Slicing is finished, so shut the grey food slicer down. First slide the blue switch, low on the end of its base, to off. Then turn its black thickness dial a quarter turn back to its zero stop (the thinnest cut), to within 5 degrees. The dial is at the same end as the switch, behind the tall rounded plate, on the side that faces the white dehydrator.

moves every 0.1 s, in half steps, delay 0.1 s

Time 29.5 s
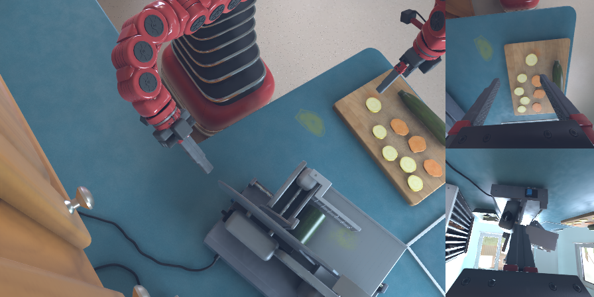C568 R519718325563559449563500578000e501678403 L634712386500600500583500556080e625649434

R501536504e501542498 L500538506e498530499
R501538504e501544498 L499540504e500530500
R501536504e501542498 L500538506e500530500
R501538504e501542496 L502540506e500532500
R501538502e501542496 L502540506e498534501
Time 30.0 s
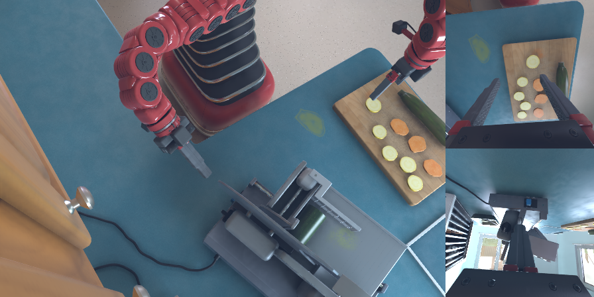C568 R519727325563559449563500578000e501687403 L634721386500600500583500556080e625658434

R501542502e501548496 L500544506e498536499
R501544502e501550498 L499544504e496536501
R501540504e501548498 L499538504e492518500
R501528504e501538498 L500528506e492508500
R501514504 L500514506e492498502
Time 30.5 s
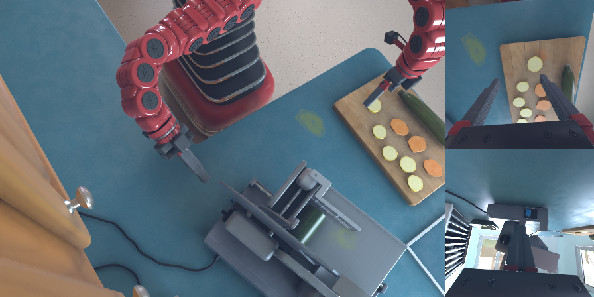C568 R520736325563559449563500578000e501697403 L634730385500600500583500556080e624665434

hold
hold
L500500506
hold
hold
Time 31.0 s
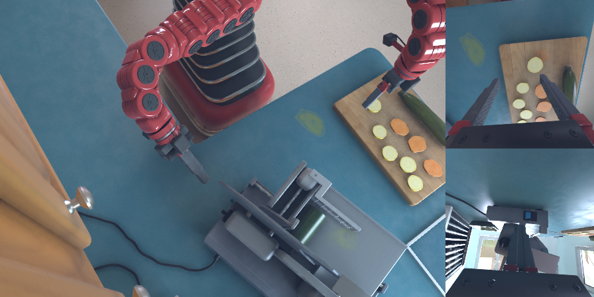C568 R520736325563559449563500578000e501698403 L634730386500600500583500556080e624664434

hold
hold
hold
hold
hold
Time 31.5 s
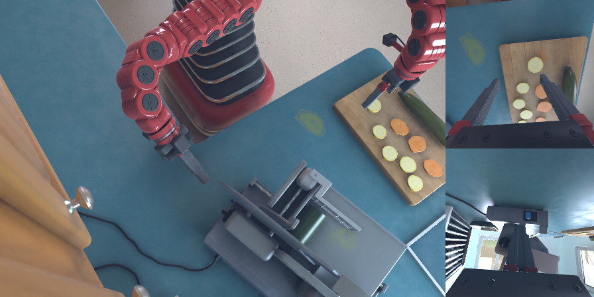C568 R519736325563559449563500578000e501698403 L634730385500600500583500556080e624664434

hold
hold
hold
hold
hold
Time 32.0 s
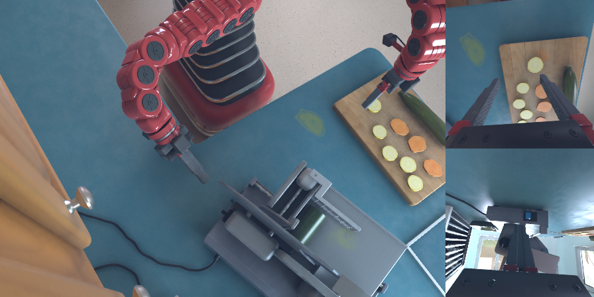C568 R519736325563559449563500578000e501698403 L634731385500600500583500556080e624664434

hold
hold
hold
hold
hold
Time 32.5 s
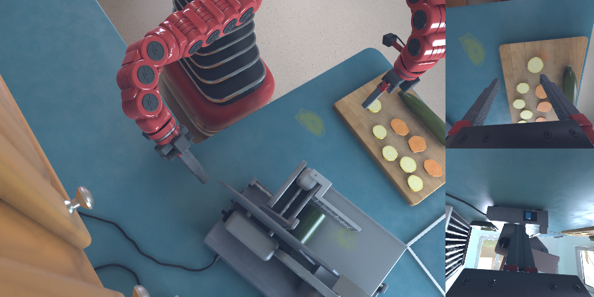C568 R519736325563559449563500578000e501698403 L634731385500600500583500556080e624665434

hold
hold
hold
hold
hold
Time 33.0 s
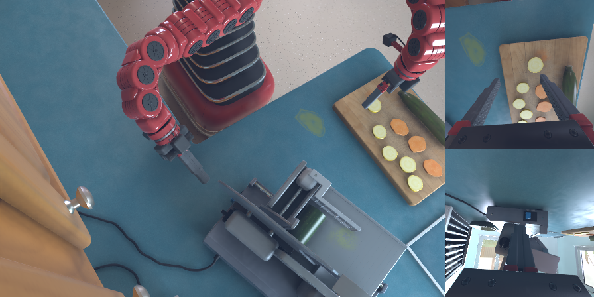C568 R519736325563559449563500578000e501698403 L634731385500600500583500556080e624665434

hold
hold
hold
hold
hold
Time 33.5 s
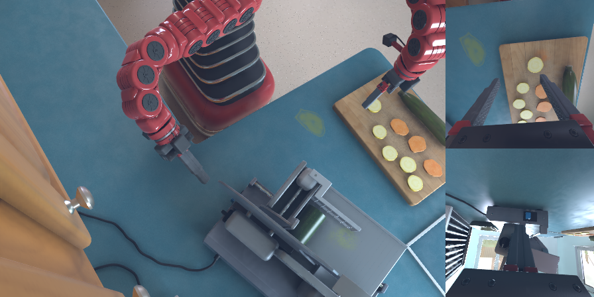C568 R519737325563559449563500578000e501698403 L634731385500600500583500556080e624665434

hold
hold
hold
hold
hold
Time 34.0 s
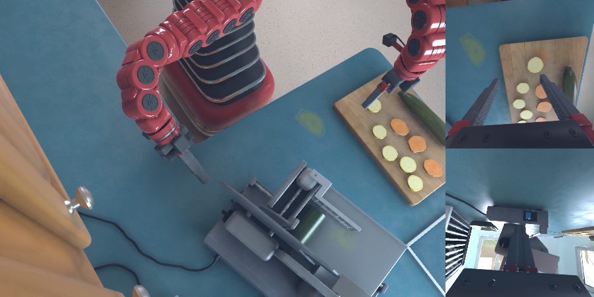C568 R519737325563559449563500578000e501698403 L634731385500600500583500556080e624665434

hold
hold
hold
hold
hold
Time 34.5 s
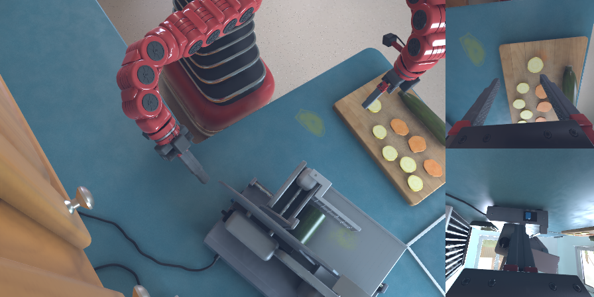C568 R519737325563559449563500578000e501698403 L634731385500600500583500556080e624665434

hold
hold
hold
hold
hold
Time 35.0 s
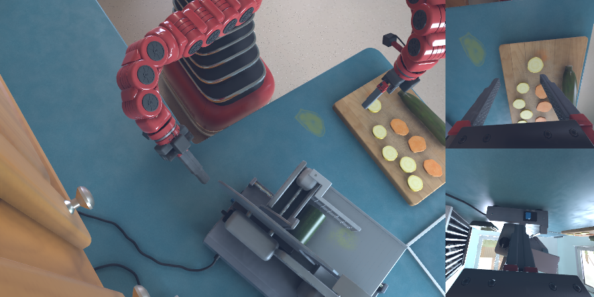C568 R519737325563559449563500578000e501698403 L634731385500600500583500556080e624665434

hold
hold
hold
hold
hold
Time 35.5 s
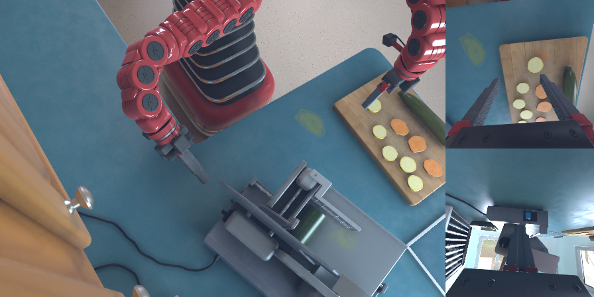C568 R519737325563559449563500578000e501698403 L634731385500600500583500556080e624665434

hold
hold
hold
hold
R518516489e506524490
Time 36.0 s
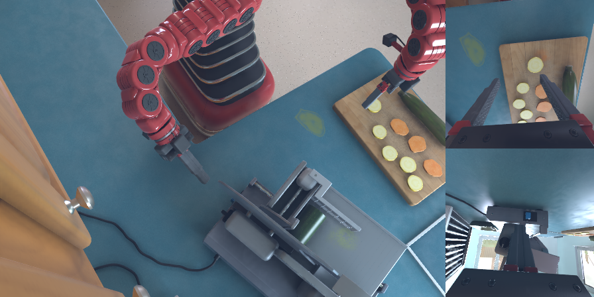C568 R519737325563559449563500578000e501698403 L634731385500600500583500556080e624665434

R537534474e510550483 Le500504500
R556552461e515568478
R559552456498500501500 Le507506502
R557548458498500501500
R549538466
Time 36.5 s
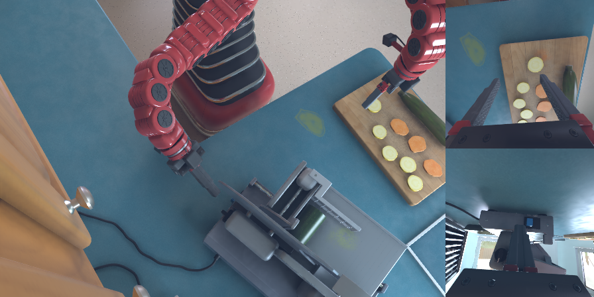C568 R528745318563559450562500578000e503706400 L633730385500600500583500556080e623665434

R536528478
R524518490 L498498509
R517508502
R518502512
R517498518
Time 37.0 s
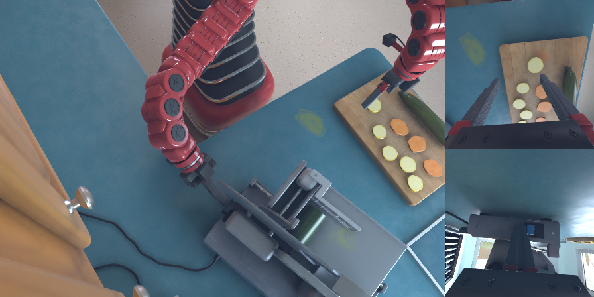C568 R535751315563559449562500578000e508711397 L634731385500600500583500556080e624664434

R516496521e506522517
R515496519e500526515
R512496515e495526512
R507498511
hold
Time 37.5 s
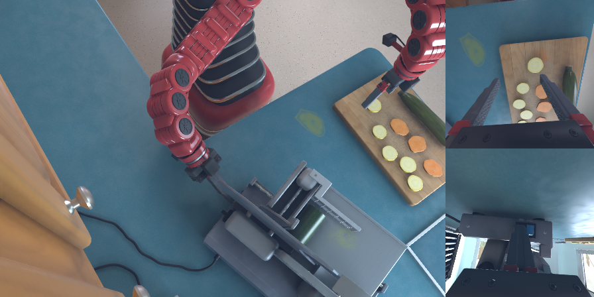C568 R538751318563559449563500578000e508715400 L633731386500600500583500556080e623665434

hold
R501496504
L500498506
hold
hold
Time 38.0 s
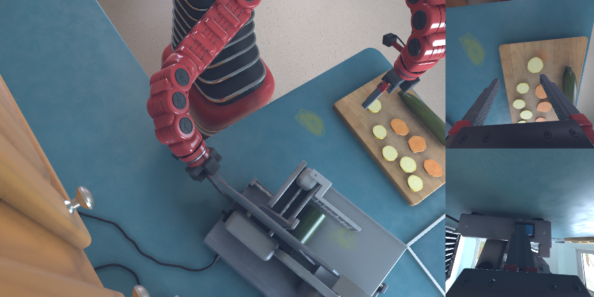C568 R538751318563559449563500578000e508715401 L634731385500600500583500556080e623665434

hold
R502494506
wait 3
R502494506
hold
hold
R498490507
R490486509499500498500e485504500
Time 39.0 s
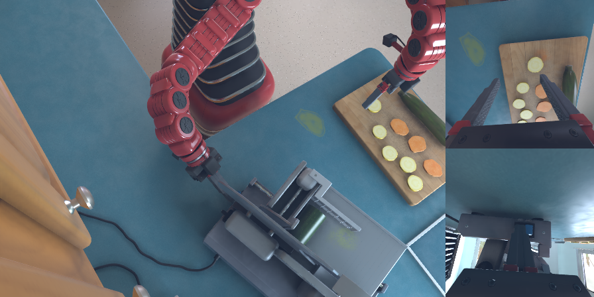C568 R538751318563559449563500578000e508715401 L634731385500600500583500556080e623665434

R471478510498500492500 Le504502501
R450474505495500487500
R431464495492500477500
R424448485489500472528
R428426478488502468500
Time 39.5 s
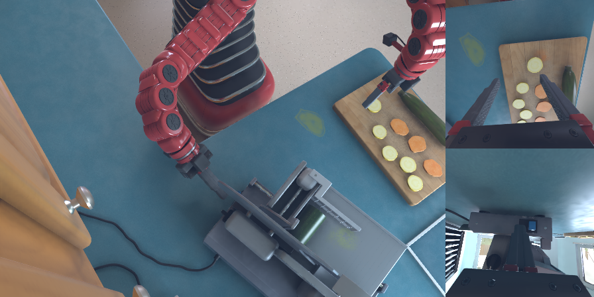C568 R529746318567552448563497578000e498713400 L634731386500600500583500556080e623665434

R443412480485502467500
R466414482486502471500
R484426488489502474500
R498454492
hold
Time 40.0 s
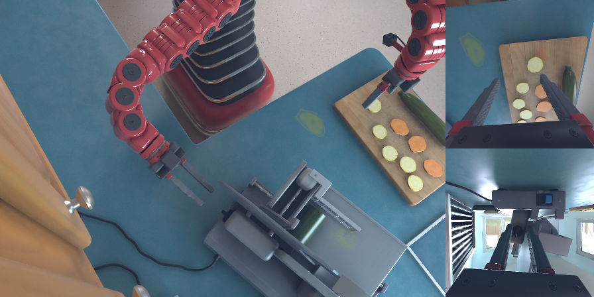C568 R520730313576531443562490578028e489705397 L634731386500600500583500556080e623665434

hold
hold
hold
R513496493497502488500
R526496481496504478500
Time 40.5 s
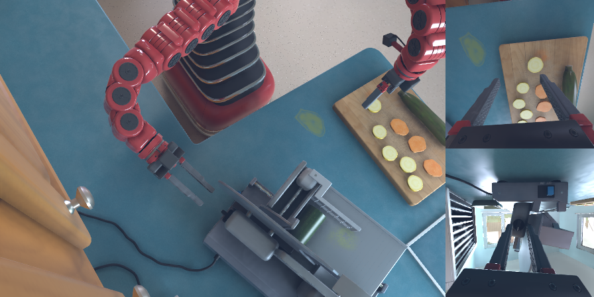C568 R520729313577529443562489578028e489705397 L634731385500600500583500556080e623665434

R537498470496506470500
R541498467497506472500
R538500471498504478500
R531498477498504486500
R521498486500504492500
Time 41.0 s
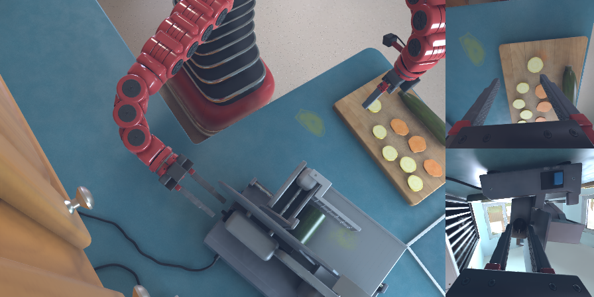C568 R527729306579513440561479576028e490708393 L634731385500600500583500556080e623665434

R517498494
Le507504502
hold
hold
R501496504500500500479
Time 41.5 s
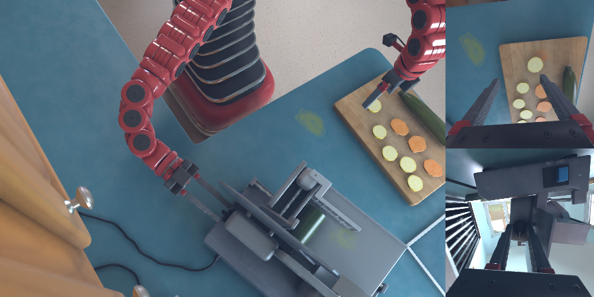C568 R530729304578511439562478575028e491709392 L634730385500600500583500556080e624665434

hold
hold
hold
hold
hold
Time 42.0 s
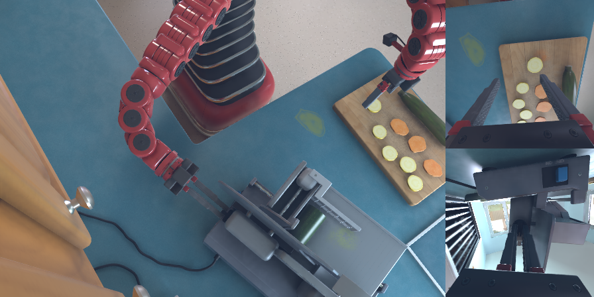C568 R530729304579511439561477576009e491709392 L634731386500600500583500556080e624665434

R501498504498500501497
R501498504493500506504
R501498502485500512500e509518504
R501498502475500521500
R501498502468502527500
R501498502463502530500
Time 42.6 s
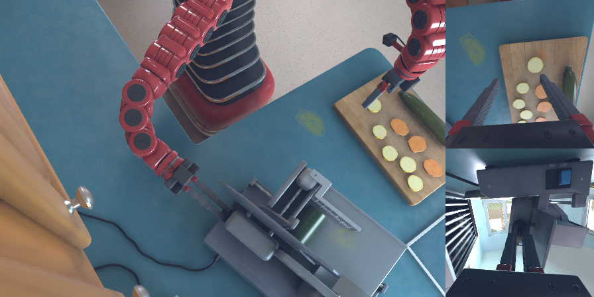C568 R530729304578512439562490577009e492713393 L634731386500600500583500556080e623665434

R501498502462502529500
R501498502460500529500
R499498502460500529500
R499498502461500531500
R499498502461500531500
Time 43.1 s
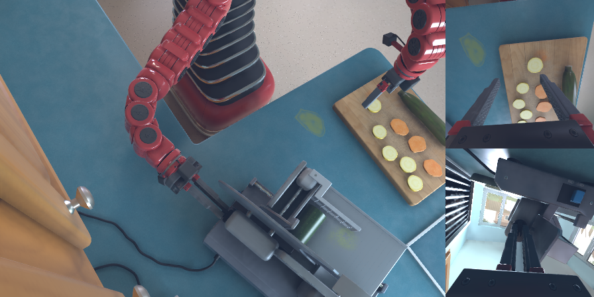C568 R530729304575512435561525575009e492723397 L634731386500600500583500556080e623665434

R499498502461500531500
R501498502461500531500
R499498502461500531500
R499498502461500531500
R499498502461500531500
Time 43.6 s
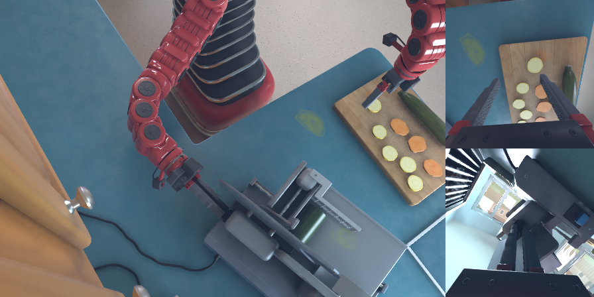C568 R530729304573510432553554565009e492727399 L634731386500600500583500556080e623665434

R499498502463500530500
R501498502463500530500
R501498502463500532500
R499498502461500533500
R499498502461500533500
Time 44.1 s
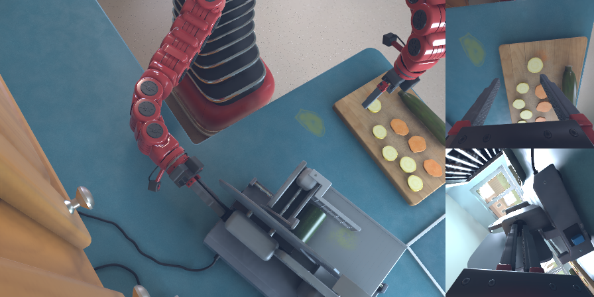C568 R530729304571507430538580546009e493731400 L634730386500600500583500556080e623665434

R499498502461500533500
R499496502463500530500
R499496502467500525500
R499496502476500519500
R499498502485500512500
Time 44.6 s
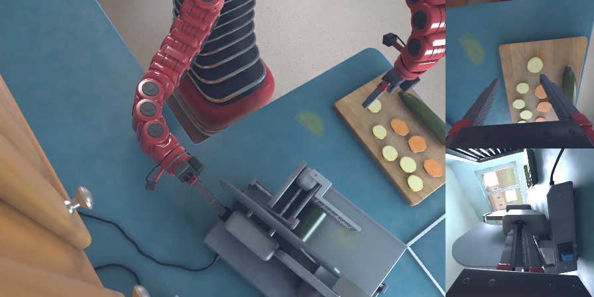C568 R530729304570503429518596522009e493733401 L634731386500600500583500556080e623665434

hold
hold
hold
R501496502498502501521
hold
hold
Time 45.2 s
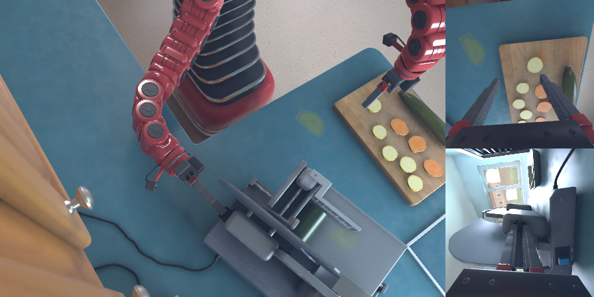C568 R530729304570502429514598516009e493734402 L634731386500600500583500556080e623665434

R501498502499500502500
hold
R501496504
hold
R492494510498502501500
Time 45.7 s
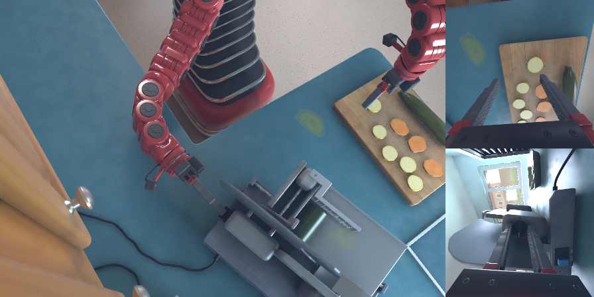C568 R530729304570502428513598516030e493734401 L634731385500600500583500556080e623665434

R484494519501502502500
R467488533507502504500
R453478543516500506500
R435460550525500510500
R424450551532502510500
